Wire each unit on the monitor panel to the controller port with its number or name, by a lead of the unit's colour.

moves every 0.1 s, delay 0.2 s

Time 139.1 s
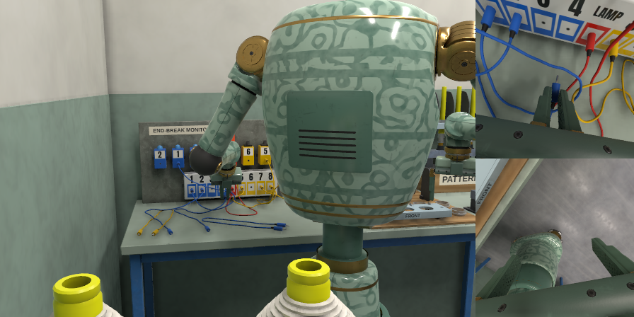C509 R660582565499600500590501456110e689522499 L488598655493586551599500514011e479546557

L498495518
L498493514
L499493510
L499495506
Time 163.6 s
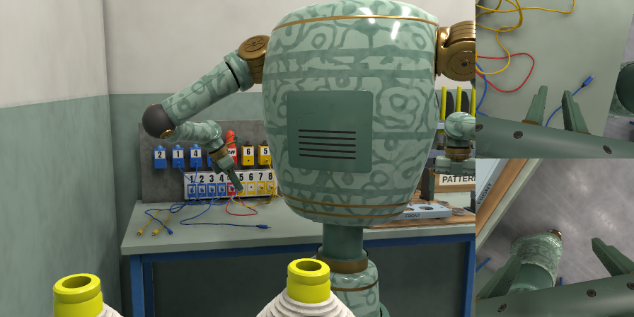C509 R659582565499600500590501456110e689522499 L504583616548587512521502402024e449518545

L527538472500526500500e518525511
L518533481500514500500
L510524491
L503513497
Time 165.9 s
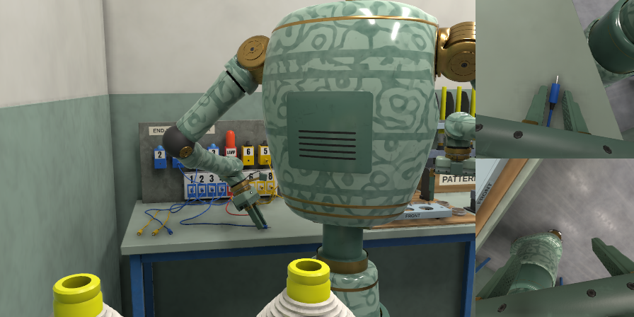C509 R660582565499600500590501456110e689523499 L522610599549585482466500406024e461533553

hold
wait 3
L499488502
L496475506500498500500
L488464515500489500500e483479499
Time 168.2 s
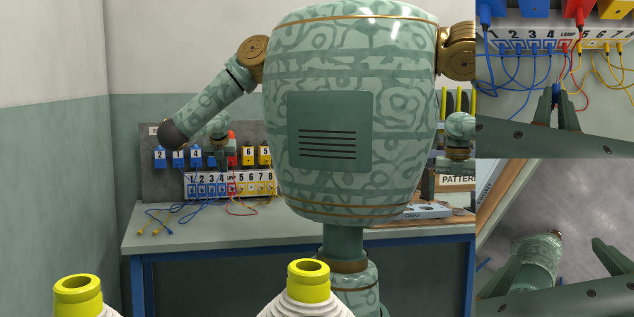C509 R660582565499600500590501456110e689522499 L486571650503587550600500494011e457528556

L492498527500496501500
L497499513
L499500504
hold
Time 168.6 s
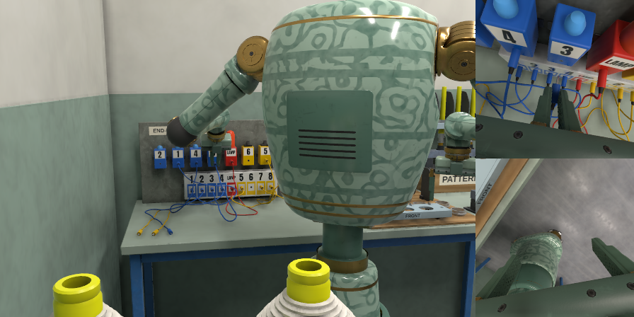C509 R660582565499600500590501456110e689522499 L479569668493587549599500515011e461528571

hold
hold
hold
hold
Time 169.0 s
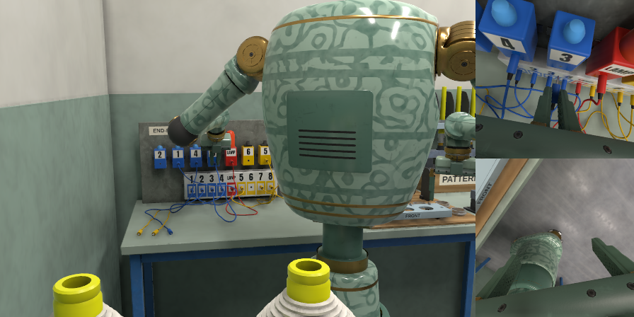C509 R660582565499600500590501456110e689522499 L479569669493587549599500515011e461527572

L501500499
hold
hold
hold
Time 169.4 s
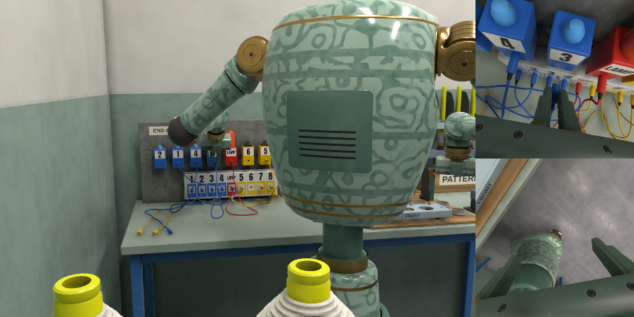C509 R660582565499600500590501456110e689522499 L479569669493587549599500515011e461528572

hold
hold
hold
hold
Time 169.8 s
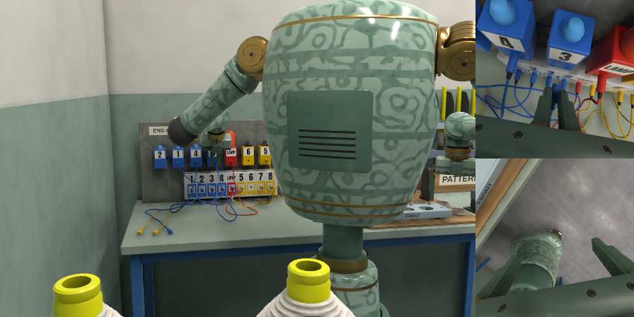C509 R660582565499600500590501456110e689522499 L479569669493587549599500515011e461528572

hold
hold
hold
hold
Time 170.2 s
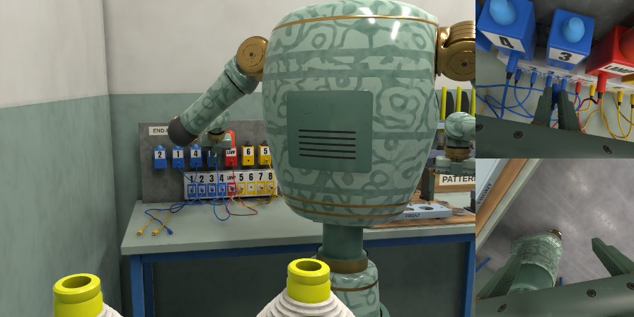C509 R660582565499600500590501456110e689522499 L479569669493587549599500515011e461528572

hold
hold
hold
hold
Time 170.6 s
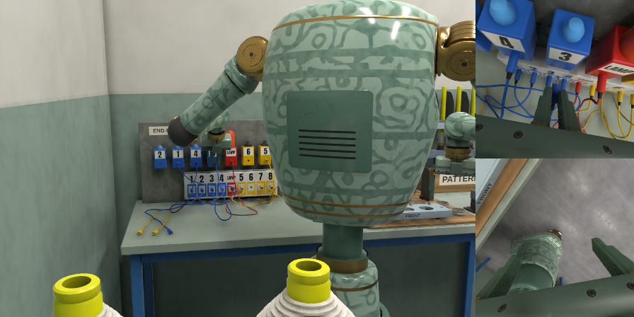C509 R660582565499600500590501456110e689522499 L479569669493587549599500515011e461528572

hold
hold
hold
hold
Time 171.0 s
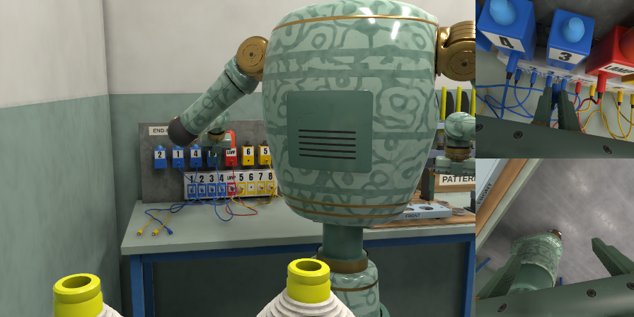C509 R660582565499600500590501456110e689522499 L479569669493587549599500515011e461528572

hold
L499498504
L498497508500501500500
L499498509
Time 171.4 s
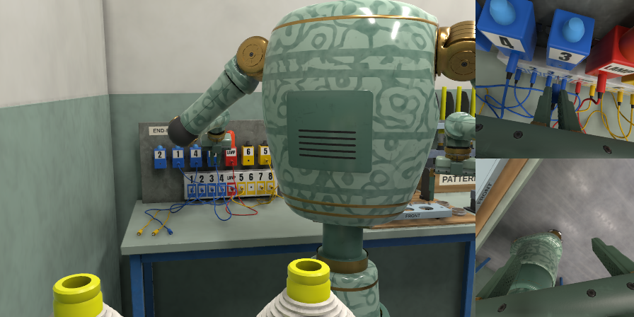C509 R660582565499600500590501456110e689522499 L479569669493587549599500515011e461528572

L499499507
L499500506
L499499506
L499499509
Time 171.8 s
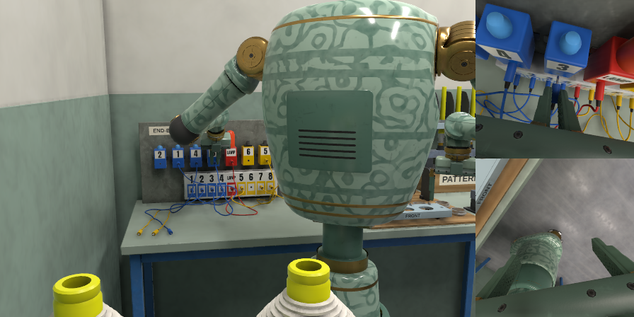C509 R660582565499600500590501456110e689522499 L478569672493587549599500514011e462527575

L499499511
L499499513
L498499513
hold
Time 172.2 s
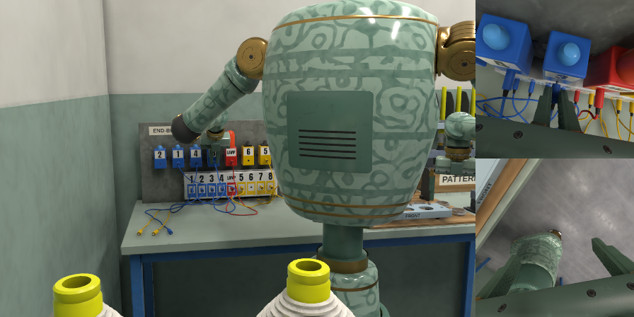C509 R660582565499600500590501456110e689522499 L478569675493587549599500514011e463526578

hold
L499499508
hold
hold
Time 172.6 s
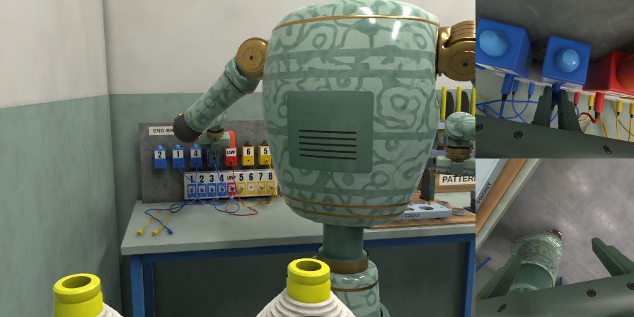C509 R660582564499600500590501456110e689522499 L478569676493588547599500514011e464526580

hold
hold
hold
hold
